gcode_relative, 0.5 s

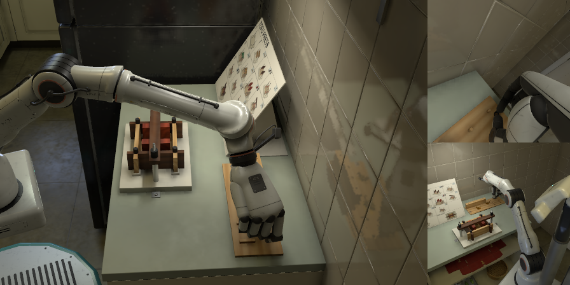R 666 -484 35, 1 0 -100, 1 -100 0, 0, tips 24 51 154, 26 81 156, 9 63 90, -14 60 81, -31 59 73. Base. Camera 204 -1141 950, 34 70 -62, 91 -41 3

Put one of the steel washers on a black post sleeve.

G91 G1 X-18.6 Y106.1 Z31.8 A0.0 B-3.8 C2.0 S0.5
M100 (thumb) 0.8 1.0 0.0
M100 (middle) 0.0 -1.3 4.3
M100 (ring) 0.2 -1.5 4.0
M100 (little) -0.7 -1.0 3.1
